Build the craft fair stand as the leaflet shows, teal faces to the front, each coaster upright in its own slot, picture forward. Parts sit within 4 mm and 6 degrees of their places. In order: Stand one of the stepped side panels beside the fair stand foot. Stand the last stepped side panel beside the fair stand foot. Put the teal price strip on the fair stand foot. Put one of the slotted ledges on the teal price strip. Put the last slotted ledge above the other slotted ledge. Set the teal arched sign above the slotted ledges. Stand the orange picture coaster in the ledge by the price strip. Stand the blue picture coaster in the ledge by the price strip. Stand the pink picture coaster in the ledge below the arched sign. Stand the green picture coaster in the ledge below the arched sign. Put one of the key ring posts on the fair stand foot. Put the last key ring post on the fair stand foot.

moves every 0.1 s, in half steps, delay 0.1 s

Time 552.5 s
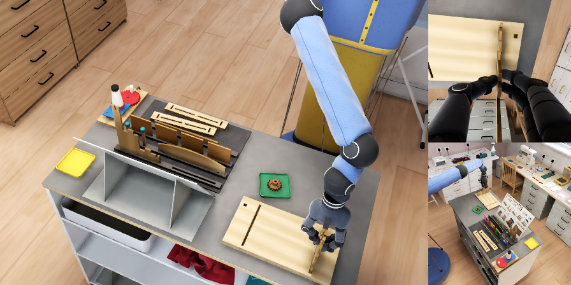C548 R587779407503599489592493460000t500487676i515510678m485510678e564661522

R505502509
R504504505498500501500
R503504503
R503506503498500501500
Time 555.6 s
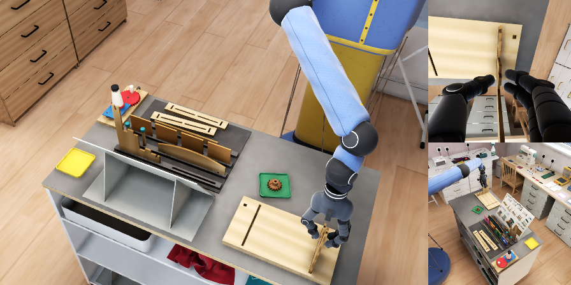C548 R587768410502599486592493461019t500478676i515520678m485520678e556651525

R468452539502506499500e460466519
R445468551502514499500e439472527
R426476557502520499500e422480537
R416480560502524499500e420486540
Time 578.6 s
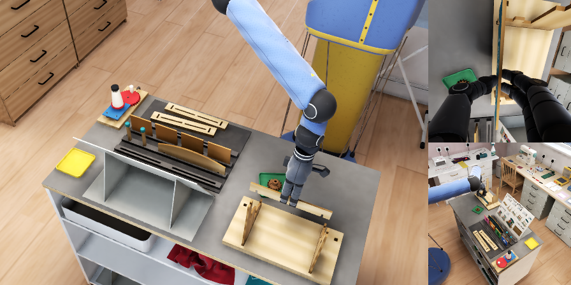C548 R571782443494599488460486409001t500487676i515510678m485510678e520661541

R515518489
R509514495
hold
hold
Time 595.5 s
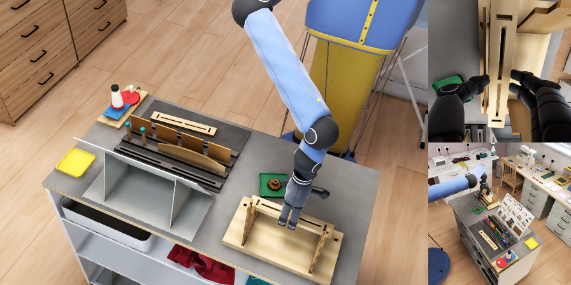C548 R569786433499600498460498408037t500470676i515529678m485529678e534665532

R503508501503500501500
R503506501
R503506501
R503504501
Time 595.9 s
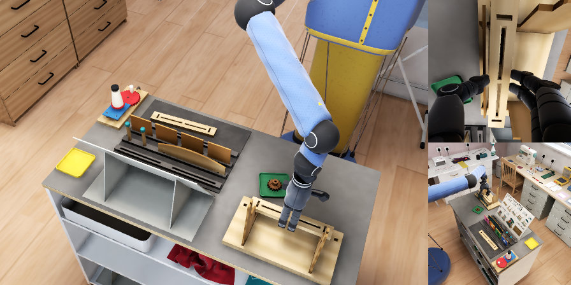C548 R569788433499600499460499408037t500470676i515529678m485529678e535667532

R503504501
R503502501
R503504501
hold
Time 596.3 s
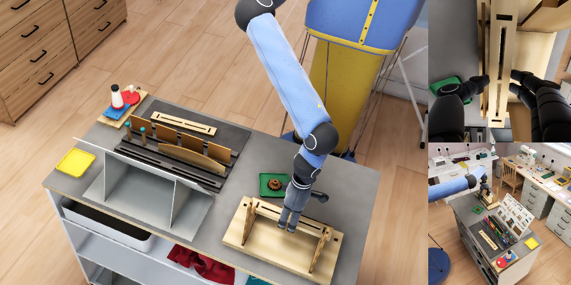C548 R569789433499600499460499408037t500470676i515529678m485529678e535668531

hold
R503500501500500500500
hold
hold
hold
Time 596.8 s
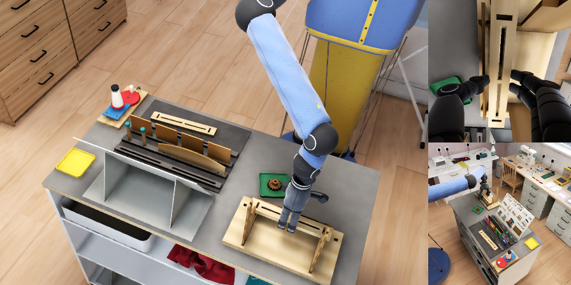C548 R569789433499600500460499408037t500470676i515529678m485529678e536668531

R503496501
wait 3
R503498501t500509497i500493498m500493498
Rt500502500i500499500m500499500
Rt500499500i500501500m500501500
Rt500497500i500502500m500502500
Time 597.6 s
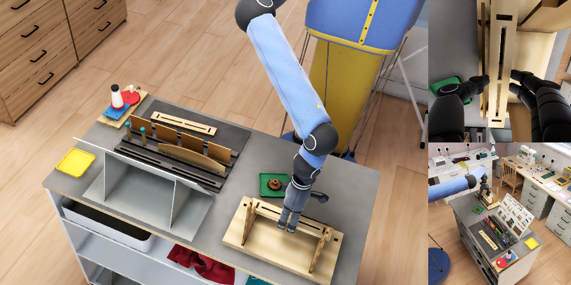C548 R569789433499600499460499408039t500469676i515530678m485530679e535668531

Rt500496500i500503500m500503500
Rt500495500i500505500m500505500
Rt500494500
hold
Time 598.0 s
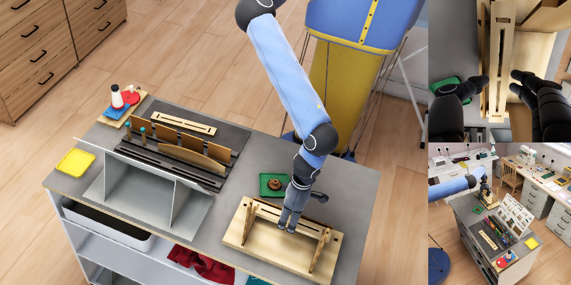C548 R569789433499600499460499408046t500465676i515534678m485533679e535668531

hold
Rt500500501
R500492506
R493482517t500501500
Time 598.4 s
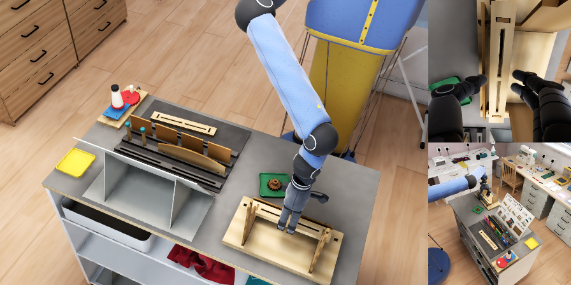C548 R569789433499600499460499408051t500462677i515536678m485535679e535668532

R481472533
R467462554
R455460571502498499500
R447460578e423470554
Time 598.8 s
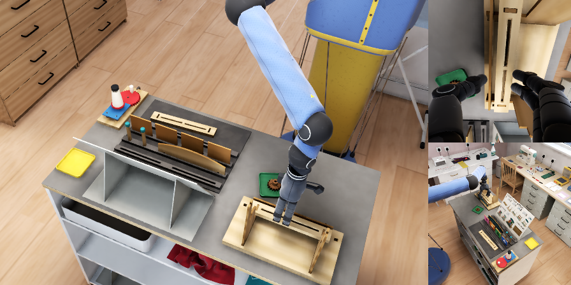C548 R561782444499600499460498408051t500463677i515536678m485536679e521662540

R446466582e421472561
R447474584502498499500e422480564
R445480586e426488565
R445486586e429488568
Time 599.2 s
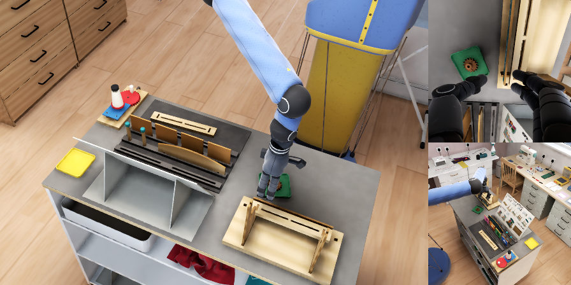C548 R549776462499600499462498408051t500463676i515536678m485536679e502656555

R444494587502498499500e434492569
R444498589e436500570
R444500589502498499500e437504574
R444500587502498499500e441500577
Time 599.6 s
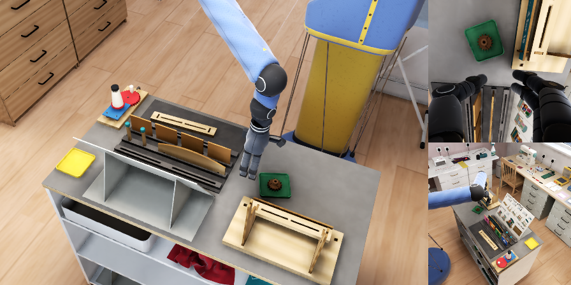C548 R537776478499600499463498407051t500463676i515536678m485536679e487654572

R444500587e445500578
R444496587502498499500e449500579
R441494586e452498582
R440492584502498499500
